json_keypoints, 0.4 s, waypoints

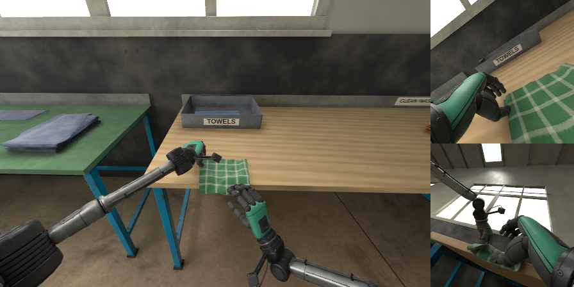R 547 -51 9, 77 63 -6, 7 2 100, 47, tips 15 16 125, 21 78 126, 4 78 126, -13 78 121, -27 80 109. L 732 54 25, 42 -15 -89, -90 2 -43, 30, tips 15 -24 124, 21 -70 125, 4 -70 125, -12 -69 122, -27 -72 109. Base. Head 0 20. Camera 187 0 444, 85 0 -53, 0 -100 0
{"right": {"points": [454.5, -127.1, 16.8, 545.1, -52.0, -24.3, 549.6, -50.8, 42.7], "thumb": [15.0, 15.6, 124.8], "index": [21.0, 77.8, 125.8], "middle": [4.0, 77.8, 125.6], "ring": [-12.7, 77.9, 121.5], "little": [-27.2, 79.7, 109.2]}, "left": {"points": [681.2, 72.3, 132.2, 709.1, 54.3, 14.2, 754.3, 53.2, 35.7], "thumb": [15.2, -24.5, 124.3], "index": [21.3, -69.6, 125.2], "middle": [4.2, -69.6, 125.1], "ring": [-12.5, -69.5, 121.9], "little": [-27.5, -72.0, 109.3]}, "base": [0.0, 0.0, 0.000], "head": [0.001, 0.352]}

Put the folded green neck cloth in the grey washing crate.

{"right": {"points": [452.5, -187.1, -2.4, 540.5, -109.7, -44.8, 546.2, -108.9, 22.5], "thumb": [15.0, 15.7, 124.8], "index": [21.0, 77.9, 125.8], "middle": [3.9, 77.8, 125.9], "ring": [-12.6, 77.5, 121.6], "little": [-27.2, 79.9, 109.2]}, "left": {"points": [681.4, 72.3, 129.9, 708.0, 54.3, 11.2, 756.0, 53.1, 34.1], "thumb": [15.8, -21.4, 125.2], "middle": [4.2, -69.1, 125.0], "little": [-27.4, -72.5, 109.3]}, "base": [0.1, 0.2, 0.000], "head": [0.001, 0.354]}
